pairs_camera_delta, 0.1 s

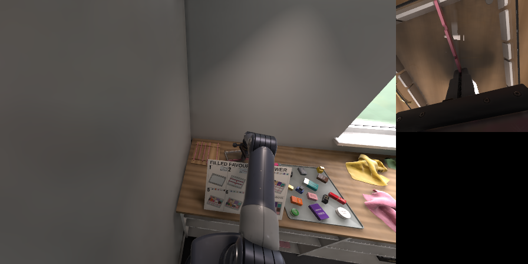R 340 205 1004, -1 76 64, -13 -64 76, 3. Base. Camera 825, 0 -77 -64

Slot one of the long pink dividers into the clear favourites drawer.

position x=+0 y=+5 z=+4 rotation rx=+0.1 ry=+0.1 rz=+0.0 grip=-3 | base forward=+0 left=+0 turn_left=+0.0
